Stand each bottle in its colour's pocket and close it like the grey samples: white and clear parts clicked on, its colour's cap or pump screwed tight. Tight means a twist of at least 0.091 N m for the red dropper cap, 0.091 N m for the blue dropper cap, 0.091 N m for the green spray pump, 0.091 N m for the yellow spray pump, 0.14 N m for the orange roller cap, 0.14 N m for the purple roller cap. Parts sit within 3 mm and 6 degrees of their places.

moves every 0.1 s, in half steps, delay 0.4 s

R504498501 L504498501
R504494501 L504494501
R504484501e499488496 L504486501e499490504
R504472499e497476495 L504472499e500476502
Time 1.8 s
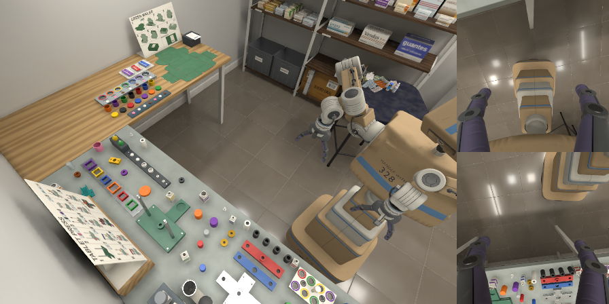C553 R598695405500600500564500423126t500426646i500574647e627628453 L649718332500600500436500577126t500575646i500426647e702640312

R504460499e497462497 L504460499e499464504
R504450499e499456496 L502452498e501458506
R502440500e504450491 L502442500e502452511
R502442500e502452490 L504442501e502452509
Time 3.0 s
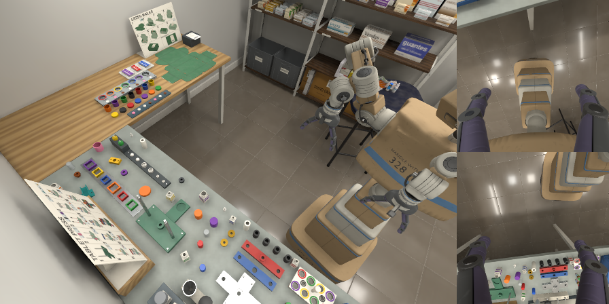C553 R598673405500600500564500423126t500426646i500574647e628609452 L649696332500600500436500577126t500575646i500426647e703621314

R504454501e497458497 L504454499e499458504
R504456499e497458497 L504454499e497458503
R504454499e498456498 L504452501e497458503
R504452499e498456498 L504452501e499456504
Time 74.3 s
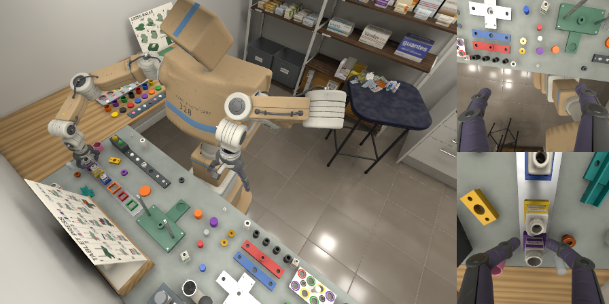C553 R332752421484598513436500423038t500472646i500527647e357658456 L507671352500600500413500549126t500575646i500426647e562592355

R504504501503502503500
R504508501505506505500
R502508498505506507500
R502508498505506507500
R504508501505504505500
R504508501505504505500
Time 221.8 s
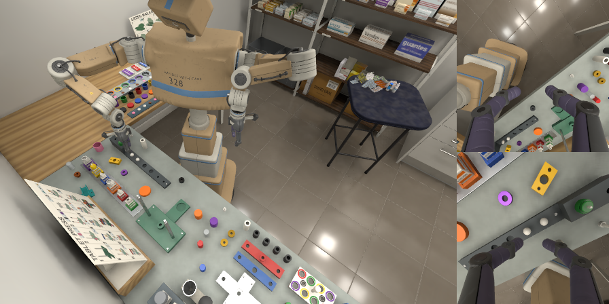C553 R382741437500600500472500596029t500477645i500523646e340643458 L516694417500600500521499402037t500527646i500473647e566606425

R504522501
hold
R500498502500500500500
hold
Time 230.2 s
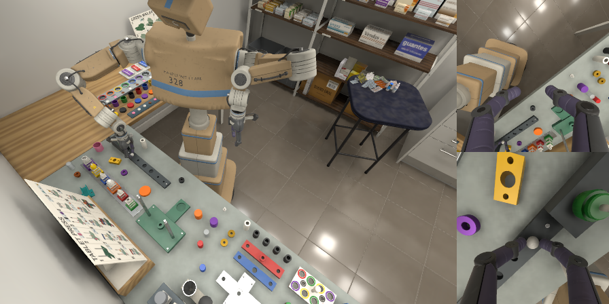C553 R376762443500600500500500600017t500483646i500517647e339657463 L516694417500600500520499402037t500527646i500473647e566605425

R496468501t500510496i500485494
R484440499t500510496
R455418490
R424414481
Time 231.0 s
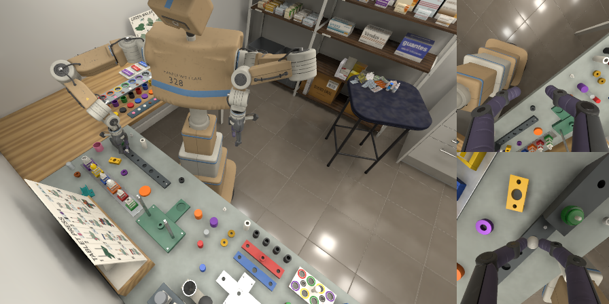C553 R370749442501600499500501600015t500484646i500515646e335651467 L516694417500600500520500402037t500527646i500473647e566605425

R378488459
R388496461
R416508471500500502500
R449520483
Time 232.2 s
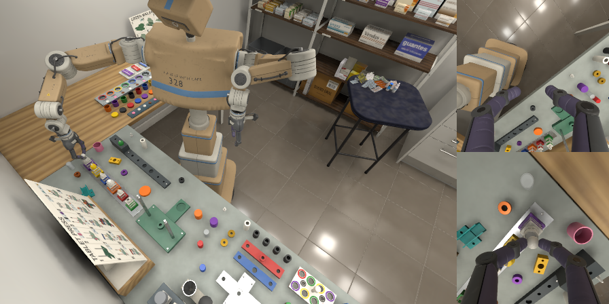C553 R323743427500600500500500600015t500484646i500515646e331644473 L516694417500600499520499402037t500527646i500473647e566606426

R504496501
hold
hold
hold
R502498500
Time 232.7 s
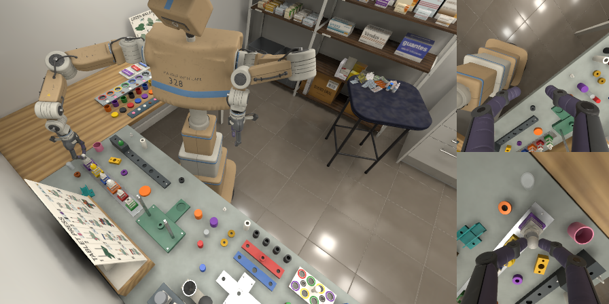C553 R324743427500600500500500600015t500484646i500515646e331644473 L516694417500600500520499402037t500527646i500473647e566606426

R502504500
R502508500
R502508502
R503508503
R504508501
R502508500
hold
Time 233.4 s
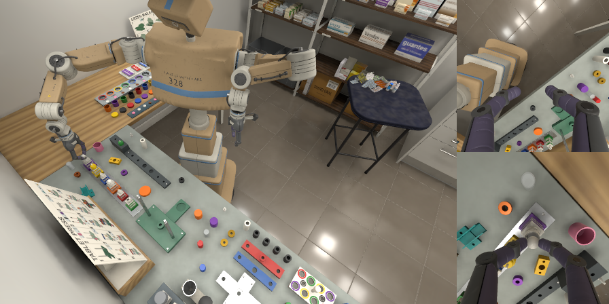C553 R323744426500600500500500600015t500484646i500515646e332645472 L516694417500600500520499402037t500527646i500473647e566606426

R502496502
hold
hold
hold
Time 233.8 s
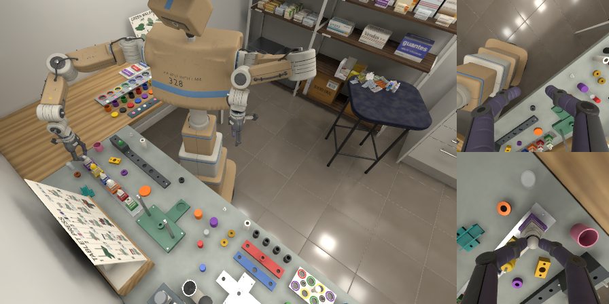C553 R323746426500600500500500600014t500484646i500515646e332646471 L516694417500600499520499402037t500527646i500473647e566606426

hold
hold
Rt500506498i500491497
R502494502t500501500i500498500
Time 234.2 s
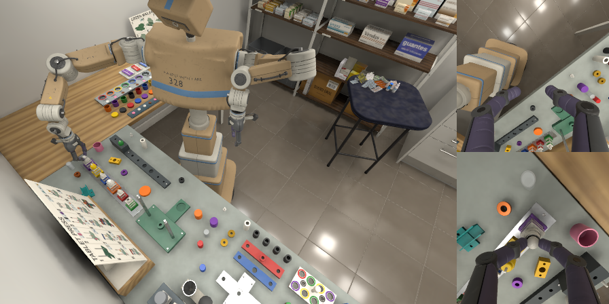C553 R323746426500600500500500600014t500484646i500515646e332646471 L516694417500600500520499402037t500527646i500473647e566606426

Rt500498500i500502500
R503492503t500496500i500504500
R503476503t500495499i500505499
R507458504t500499500i500501500
R523456517t500493500i500507500
R542464534500498500500
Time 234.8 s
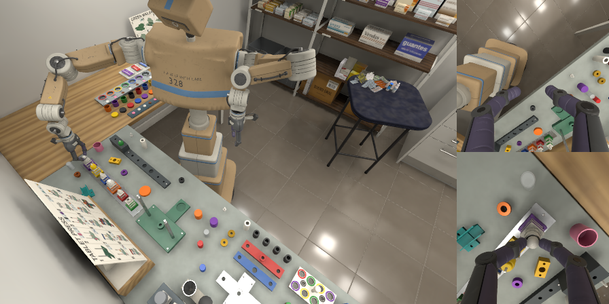C553 R323746426500600500500500600018t500483646i500517647e332646472 L516694417500600500520499402037t500527646i500473647e566606426

R566478555500492500500
R587488572500488500500i500503500
R598500579500484500500
R599506579500484498500
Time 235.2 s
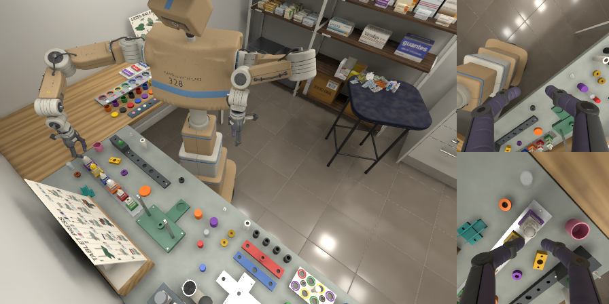C553 R326739428500600500500500600028t500477646i500521647e330643475 L516694417500600500520500402037t500527646i500473647e566606426

R598514579502484498500
R591520573502486498500
R568526556
R542528534
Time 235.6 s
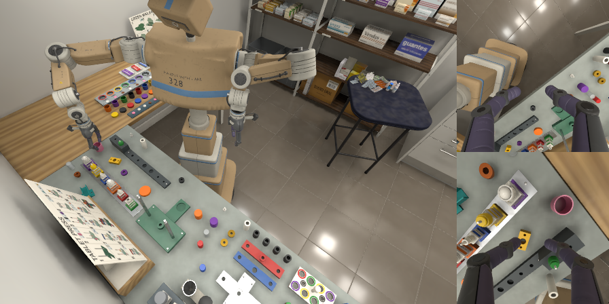C553 R346738444499600499490501599036t500474646i500526647e326643487 L516694417500600500520499402037t500527646i500473647e566606426

R521518517500498498500
hold
R502498502
R502498502
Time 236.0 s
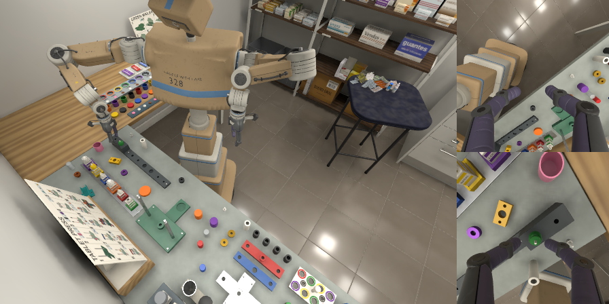C553 R359743455499600500484500599036t500474646i500526647e326645487 L516694417500600500520500402037t500527646i500473647e566606425

R502500502e502494492
R502512502
R502524500
R502528502
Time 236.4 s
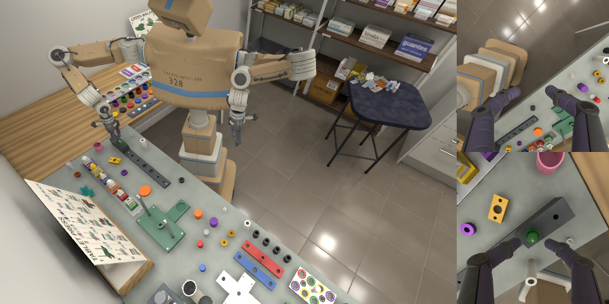C553 R360744456500600500483500599036t500474646i500526647e327647486 L516694417500600500520499402037t500527646i500473647e566606425

R502526502t500505500i500495500
R502516502
Ri500495500
Rt500505500i500495500
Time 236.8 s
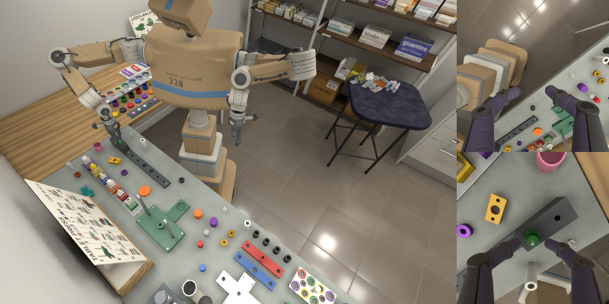C553 R361748456500600500483500599036t500474646i500526647e327647485 L516694417500600499520499402037t500527646i500473647e566606426

Ri500495500
R502498500t500502500i500498500
Rt500502499i500494498
Rt500506498i500489496
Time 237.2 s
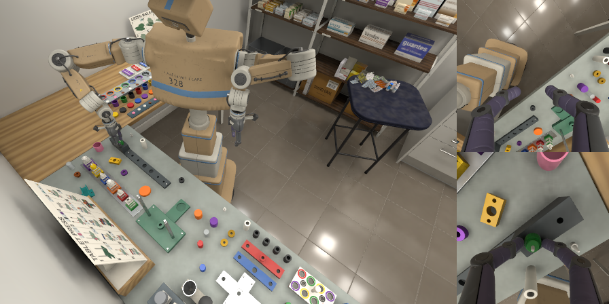C553 R360751456500600500483500599027t500478646i500521647e327649484 L516694417500600499520499402037t500527646i500473647e566606426

R502492502t500509496i500485494
R502470502
R502444502t500511496
R502430500500498500500t500510497
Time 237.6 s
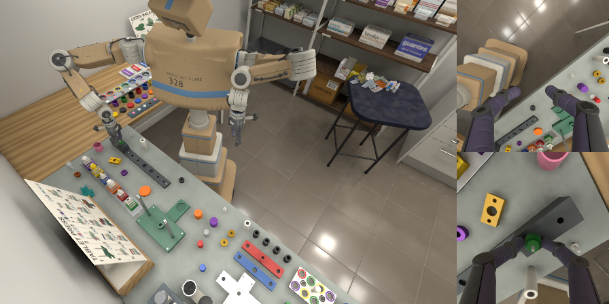C553 R360751456500600500483500599024t500480646i500520647e327649484 L516694417500600500520499402037t500527646i500473647e566606426

R501428494500494500500
R504432472500482500500
R505440448502468500500
R508446424502452502500
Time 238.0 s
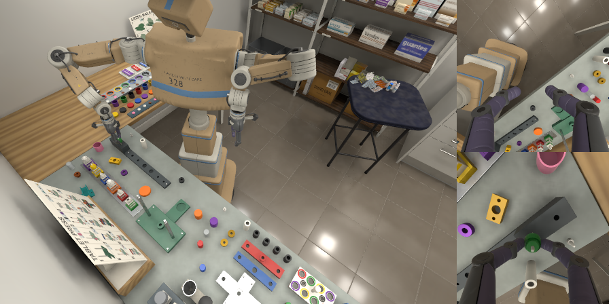C553 R360744456500600500483500598022t500480645i500518646e327647486 L516694417500600500520499402037t500527646i500473647e566606426

R509448412500444502500e528464428
R508458426500456500500e527462440
R505468448500472500500e522464458
R501482476
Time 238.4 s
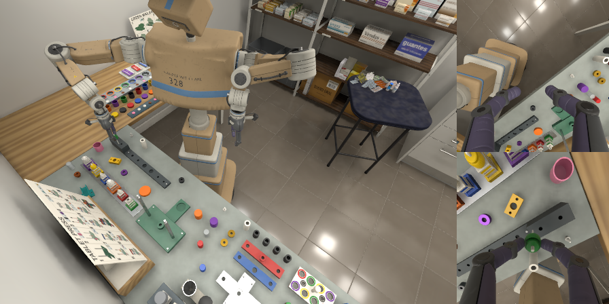C553 R361731448500600500467500594022t500481646i500518646e327642485 L516694417500600499520499402037t500527646i500473647e566606426

R500492492498496500500
hold
hold
hold
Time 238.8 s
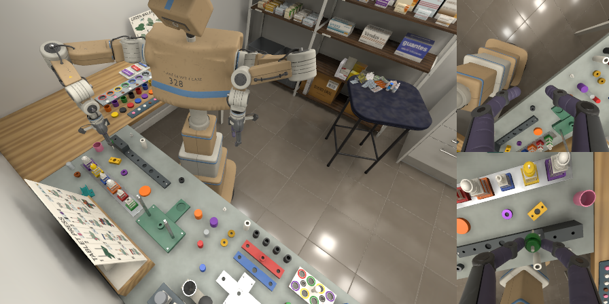C553 R362724434500600500442500582022t500480646i500518646e331634473 L516694417500600500520499402037t500527646i500473647e566606426

hold
R503496503 B501502499
B506508497
B512516494
B518525492
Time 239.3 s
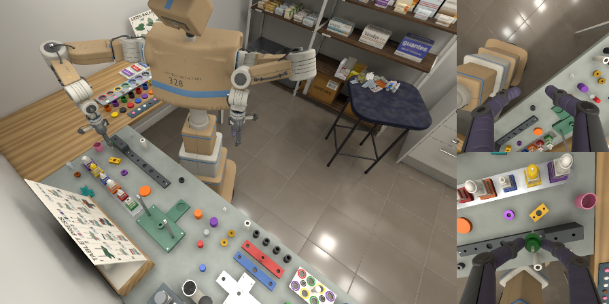C553 R361724434500600500442500581022t500480646i500518646e332634473 L516694417500600500520499402037t500527646i500473647e566606425

B524534489
B530541486
B535547483
B538552482
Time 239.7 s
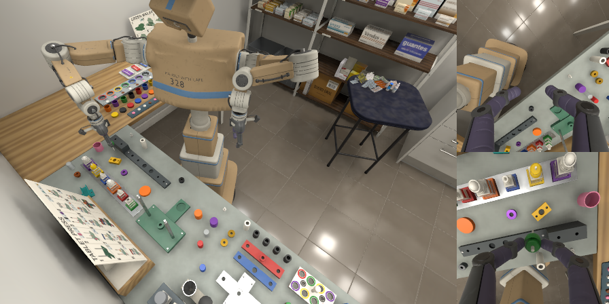C553 R364724432501600499443501582022t500480646i500518646e334633471 L518694413500600499519499402037t500527646i500473647e568606422

R500498502 B540555481
B543558480
B544558480
B543558480
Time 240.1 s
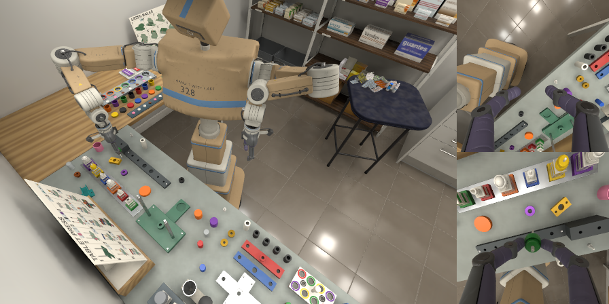C553 R377724420500600500446500584022t500480646i500518646e347633462 L530694395500600500515500401037t500527646i500473647e579606404

B540555481
B538552482
B534546484
R499498504500500500500 B530541486
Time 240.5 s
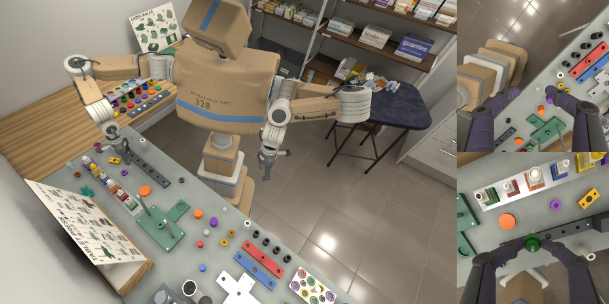C553 R393724404500600500451500587022t500480646i500518646e365634448 L544694371500600500510500400037t500527646i500473647e593606377

B523532489
B518525491
B512516495
hold
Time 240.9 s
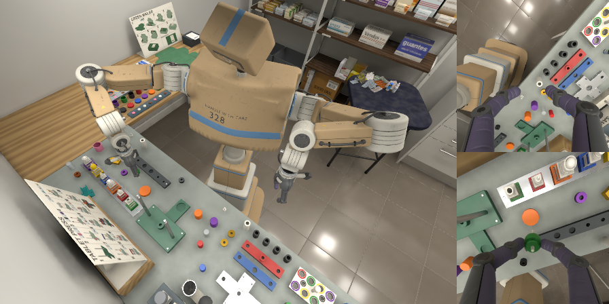C553 R406724390500600500455500590022t500480646i500518646e381634435 L556694349500600500505500400037t500527646i500473647e605605352

hold
hold
hold
hold
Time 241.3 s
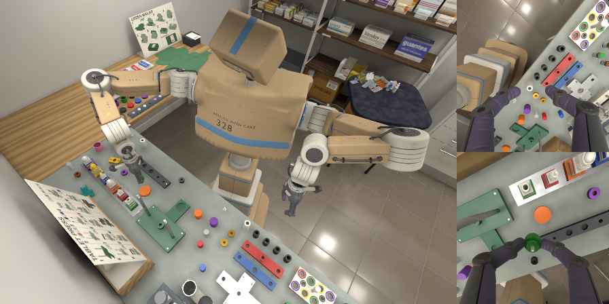C553 R411724383500600500457500590022t500480646i500518646e388634428 L561694339500600500503500400037t500527646i500473647e611605339

hold
hold
hold
hold
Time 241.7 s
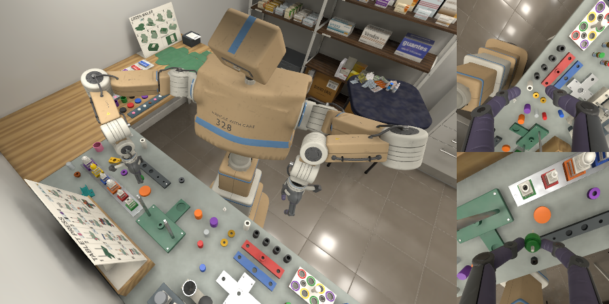C553 R411724384500600500457500590022t500480646i500518646e389634427 L560694340500600499503499400037t500527646i500473647e611605339

R477504485500490500500
R450512465500478500500
R428518445500464500500
R420522435500456500500
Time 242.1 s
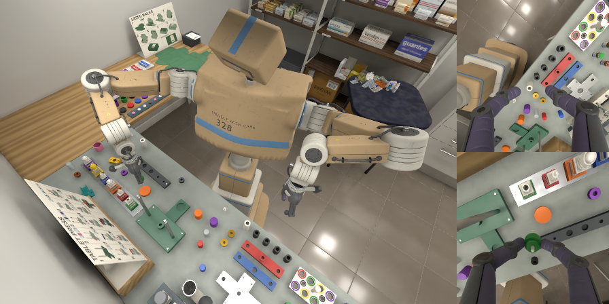C553 R411724383500600500457500590022t500480646i500518646e389634427 L560694339500600500503500400037t500527646i500473647e611606339

R436530447500462502500
R464532470498474502500
R488522491498488502500
R498506500
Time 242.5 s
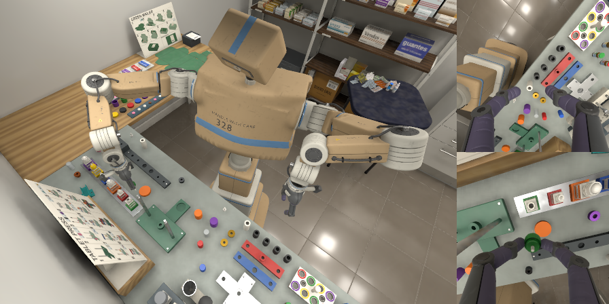C553 R400727375501600500442500581022t500480646i500518646e389635424 L560694339500600499503499400037t500527646i500473647e611606339

hold
R502496500500500502500
hold
hold
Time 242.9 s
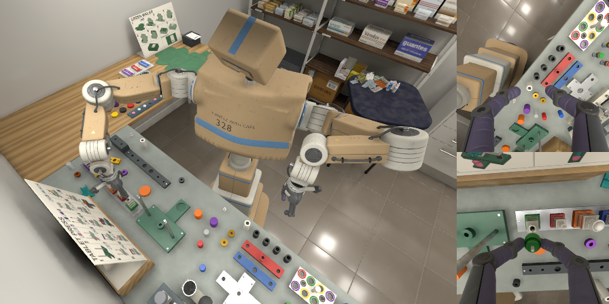C553 R393733369501600500430500571022t500480646i500518646e392637417 L560694339500600499503499400037t500527646i500473647e611605339

R504516501
R506536501
R503550503
R502552502
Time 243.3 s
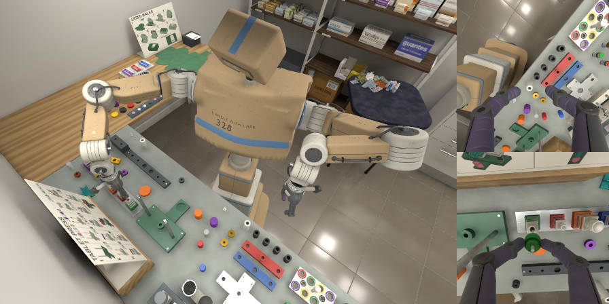C553 R393733369500600500430500571022t500480646i500518646e392637417 L560694339500600499503499400037t500527646i500473647e611606339

R502550502
R503540503
R503520503
R502506502
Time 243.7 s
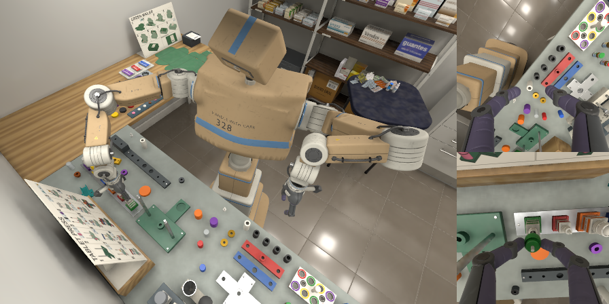C553 R393741369500600500430500571022t500480646i500518646e392641415 L560694339500600499503499400037t500527646i500473647e611606339

hold
hold
R502498500500548500500t500515494i500480493
R502498500500596500500t500519492i500474489
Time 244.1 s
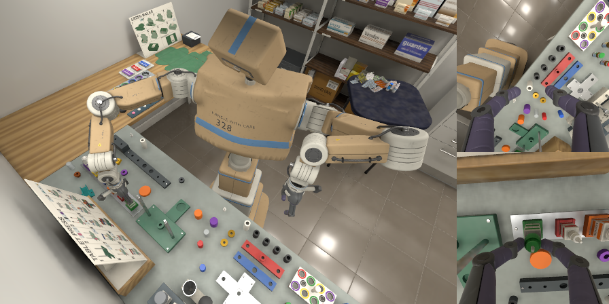C553 R393748369500600500430500571021t500481646i500518646e393646413 L560694339500600499503499400037t500527646i500473647e611606339

R502498502500624500500t500519492e500516500
R502498502500626502500i500473488
R502498502500624502500
R502498502500624500500
R502496502500624500500
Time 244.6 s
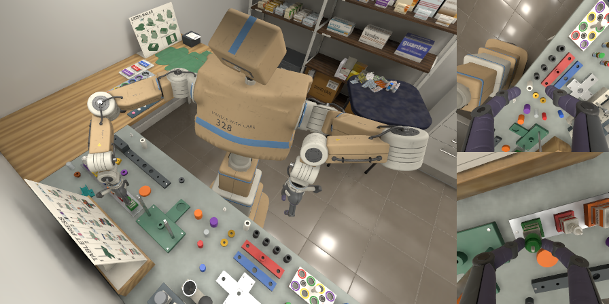C553 R393748369500600500455500589021t500482645i500519646e393647414 L560694339500600499503499400037t500527646i500473647e611606339

R502498502500624502500
R502498502500626502500e502512500
R502498502500622500500
R502496500500626500500
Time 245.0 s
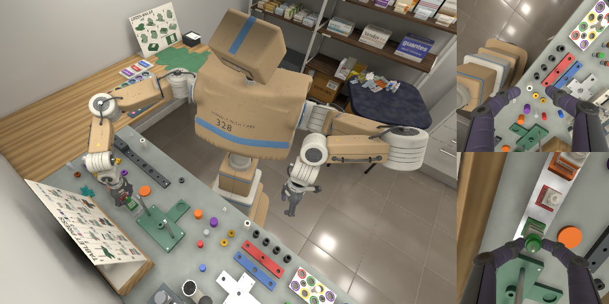C553 R393748369500600500540500592020t500482645i500518646e393650415 L560694339500600499503499400037t500527646i500473647e611606339

R503498503500626500500
R503498503500624502500
R502498502500624502500
R502496500500624500500
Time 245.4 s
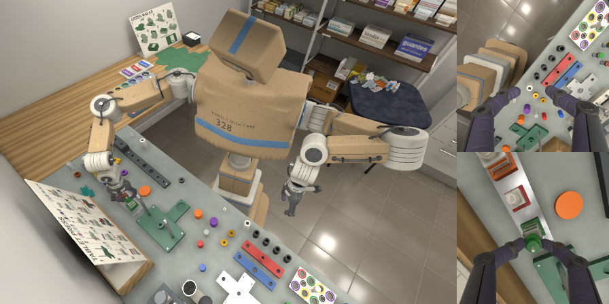C553 R393748369500600500596500529020t500482645i500519646e393653416 L560694339500600499503499400037t500527646i500473647e611605339

R502496502500624500500e503510497
R503498503500626500500
R503498503500624500500e503504497
R504498501500624500500
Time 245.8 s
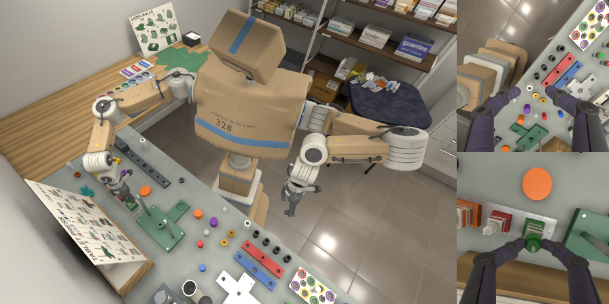C553 R393749369500600500584500445020t500482645i500518646e393657418 L560694339500600500503499400037t500527646i500473647e611605339

R502496500500624502500e502496492
R502498502500622502500
R502496500500616500500t500514494i500479492
R502496502500576500500t500505498i500493498
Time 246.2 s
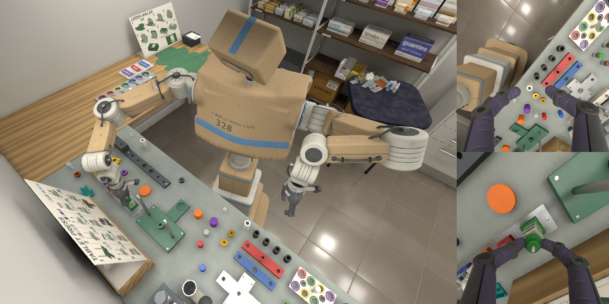C553 R393749369500600500512500401020t500482645i500518646e393659418 L560694339500600499503499400037t500527646i500473647e611606339

R504494501500532500500t500499500i500501500
Rt500497500i500503500
R504496501500492500500t500497500i500503500
R502496502500450500500e501490494
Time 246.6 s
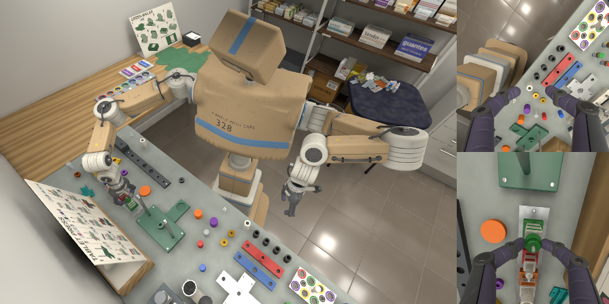C553 R393749369500600500433500426020t500482645i500518646e393659418 L560694339500600499503499400037t500527646i500473647e611606339

R502496502500406500500
R502496502500382500500
R502498502500378500500
R502496502500376500500t500499500e500482490
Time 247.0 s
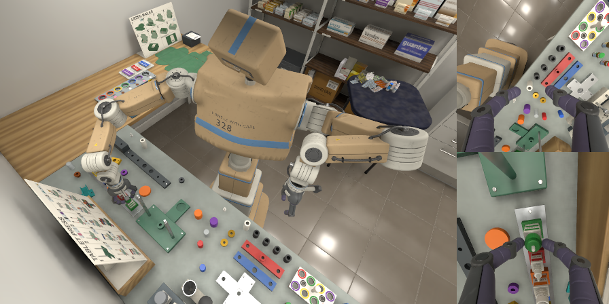C553 R393749369500600500424500435027t500479645i500521646e393660418 L560694339500600499503499400037t500527646i500473647e611606339

R502496502500376500500i500501500
R502496502500378500500
R502496502500376500500t500499500
R502496502500374498500i500501500
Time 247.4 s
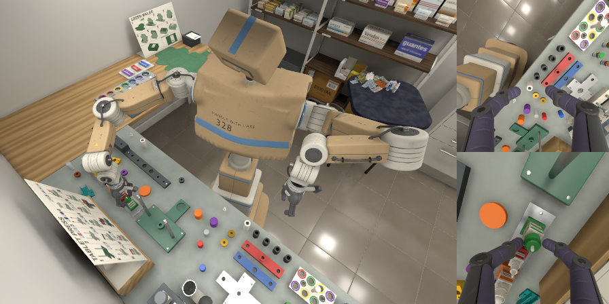C553 R393749369500600500488500401028t500478645i500522646e393657417 L560694339500600500503500400037t500527646i500473647e611606339

R502496500500374500500
R502498502500374500500e503482484
R504498501500378500500
R502496502500374500500
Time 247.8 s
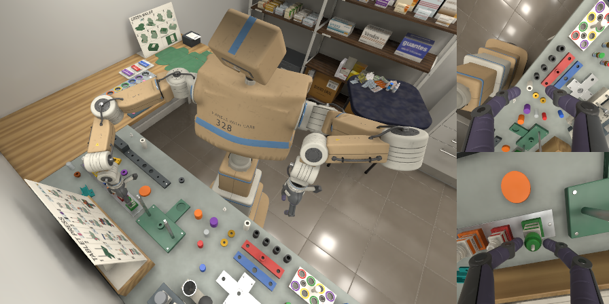C553 R393749369500600500567500426030t500477645i500523647e393654417 L560694339500600499503499400037t500527646i500473647e611606339

R502496500500376500500
R502496502500378500500
R504496501500376500500
R503496503500376500500
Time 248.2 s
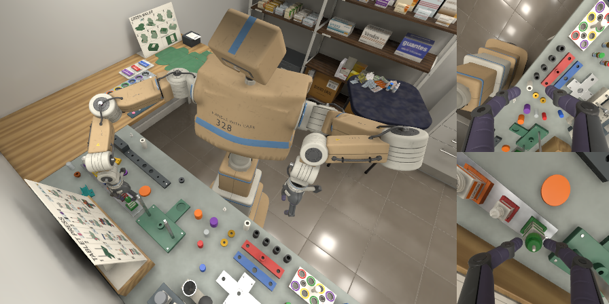C553 R393749369500600500600500505031t500476645i500524647e393650415 L560694339500600499503499400037t500527646i500473647e611606339

R502496500500374500500e508478483
R502498502500376500500e505486485
R502496500500374500500e504496491
R503496503500374498500
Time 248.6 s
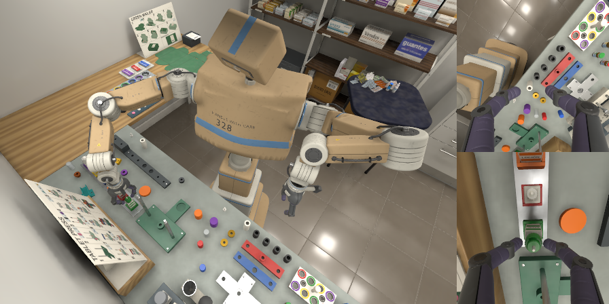C553 R393749369500600500561500579031t500476645i500524647e393648414 L560694339500600499503499400037t500527646i500473647e611606339

R502496502500384500500e503500497
R502498502500424500500
R502498502500470500500
hold
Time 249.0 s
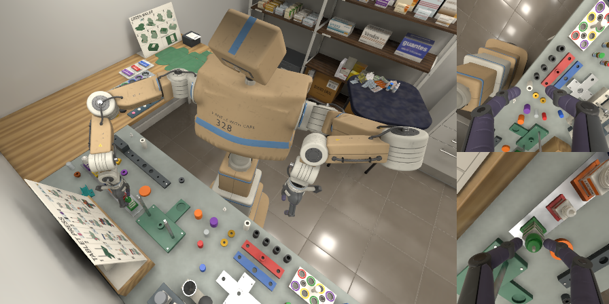C553 R393749369500600500478500597031t500476645i500524647e394645412 L560694339500600499503499400037t500527646i500473647e611606339

hold
Rt500504501i500495500
R502498502
Rt500504500i500495500
